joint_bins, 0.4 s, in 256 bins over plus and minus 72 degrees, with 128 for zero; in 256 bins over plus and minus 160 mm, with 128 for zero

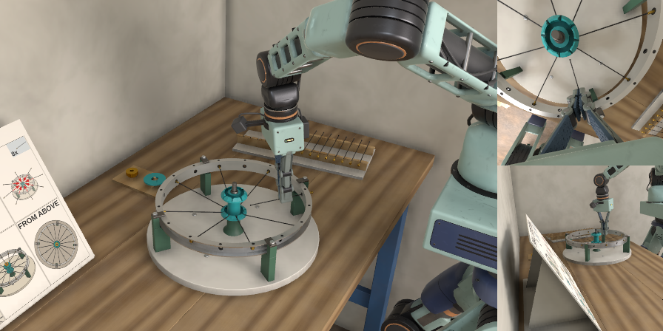R joints -66 59 -69 122 63 58 95, 404 65 94, -8 -8 -99, 70 -71 0, 0. Torso joints 358. Base. Camera -19 967 752, 42 -75 -51, -86 -51 3

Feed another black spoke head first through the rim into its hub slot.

128 129 129 125 129 129 130 0 128 128 128 128
